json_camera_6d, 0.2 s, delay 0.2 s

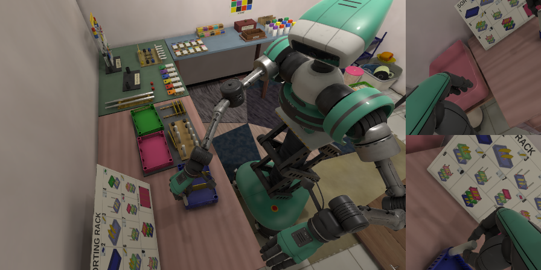R -77 248 829, 6 64 77, -88 40 -26, 3, tips 16 33 124, 16 58 125, 6 45 63, -10 43 56, -22 42 51. L 230 322 598, 4 65 76, 94 -28 19, 96, tips 15 12 123, 21 -106 124, 4 -106 125, -13 -107 122, -28 -104 102. Base. Camera 907, -4 -65 -76
{"right": {"position": [-0.077, 0.248, 0.829], "rotation": [0.473, 0.660, -0.584, -0.879, 0.401, -0.259], "gripper": 0.003, "thumb": [0.016, 0.033, 0.124], "index": [0.016, 0.058, 0.125], "middle": [0.006, 0.045, 0.063], "ring": [-0.010, 0.043, 0.056], "little": [-0.022, 0.042, 0.051]}, "left": {"position": [0.230, 0.322, 0.598], "rotation": [-0.341, -0.708, 0.619, 0.939, -0.285, 0.192], "gripper": 0.096, "thumb": [0.015, 0.012, 0.123], "index": [0.021, -0.106, 0.124], "middle": [0.004, -0.106, 0.125], "ring": [-0.013, -0.107, 0.122], "little": [-0.028, -0.104, 0.102]}, "base": [0.000, 0.000, 0.000]}

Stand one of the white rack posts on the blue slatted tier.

{"right": {"position": [-0.079, 0.252, 0.835], "rotation": [0.473, 0.660, -0.583, -0.879, 0.400, -0.261], "gripper": 0.000, "thumb": [0.017, 0.043, 0.121], "index": [0.018, 0.049, 0.122], "middle": [0.006, 0.045, 0.063], "ring": [-0.010, 0.043, 0.056], "little": [-0.021, 0.042, 0.051]}, "left": {"position": [0.230, 0.321, 0.598], "rotation": [-0.341, -0.707, 0.619, 0.939, -0.284, 0.192], "gripper": 0.096, "thumb": [0.015, 0.012, 0.123], "index": [0.021, -0.106, 0.124], "middle": [0.004, -0.106, 0.125], "ring": [-0.013, -0.107, 0.122], "little": [-0.028, -0.104, 0.102]}, "base": [0.000, 0.000, 0.000]}
